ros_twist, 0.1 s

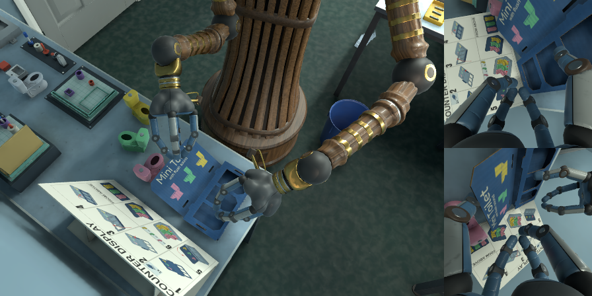R 739 -110 152, 75 34 -57, 52 23 82, 105, tips 0 -110 179, 15 0 179, 0 15 179, -15 0 179. L 843 56 96, 42 -70 -58, -86 -11 -49, 101, tips 0 106 180, 15 0 179, 0 -15 179, -14 0 179. Camera 1127 120 1007, -46 -12 -88, -29 96 2

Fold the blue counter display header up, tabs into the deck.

right_twist: {linear: {x: 0.035, y: 0.112, z: 0.129}, angular: {x: 0.00, y: 0.00, z: 0.00}}
right_gripper: {position: 0.105}
right_thumb: {thumb_x: 0.000, thumb_y: 0.000, thumb_z: 0.000}
right_index: {index_x: 0.000, index_y: 0.000, index_z: 0.000}
right_middle: {middle_x: 0.000, middle_y: 0.000, middle_z: 0.000}
right_ring: {ring_x: 0.000, ring_y: 0.000, ring_z: 0.000}
left_twist: {linear: {x: 0.000, y: 0.000, z: 0.000}, angular: {x: 0.00, y: 0.00, z: 0.00}}
left_gripper: {position: 0.105}
left_thumb: {thumb_x: 0.000, thumb_y: 0.000, thumb_z: 0.000}
left_index: {index_x: 0.000, index_y: 0.000, index_z: 0.000}
left_middle: {middle_x: 0.000, middle_y: 0.000, middle_z: 0.000}
left_ring: {ring_x: 0.000, ring_y: 0.000, ring_z: 0.000}
